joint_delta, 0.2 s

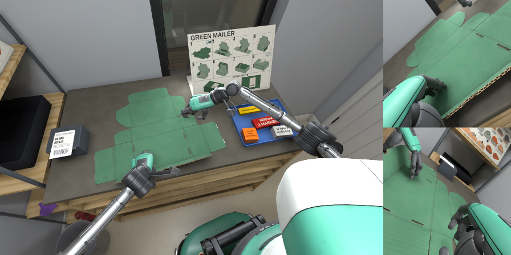R joints 66 27 -52 78 88 -60 -40, 595 -3 54, 9 26 -96, 29 92 27, 19, tips 17 23 106, 17 71 108, 6 44 75, -10 40 66, -21 39 60. L joints 102 79 -107 133 50 -56 58, 445 227 18, -2 1 -100, -99 15 2, 96, tips 15 13 123, 21 -106 124, 4 -107 125, -12 -107 122, -28 -103 103. Torso joints 220. Base. Camera 174 176 679, 51 -21 -84, -38 -93 1

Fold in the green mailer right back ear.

R537445480363503451418499t500500500i500500500m500500500r500500501l500500499 L499492497488520498489500t500499500i500500500m500502501r500500500l500499499 B500500500
